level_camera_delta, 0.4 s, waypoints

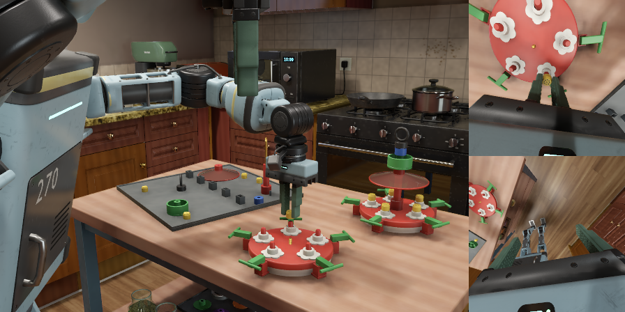R 11 48 530, 0 100 0, 2 0 -100, 110. L 119 386 983, 0 100 0, -72 0 70, 18. Base. Camera 473, 0 25 97, 100 2 0

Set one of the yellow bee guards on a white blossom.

R500499500 L502508501500500500482 B500500500
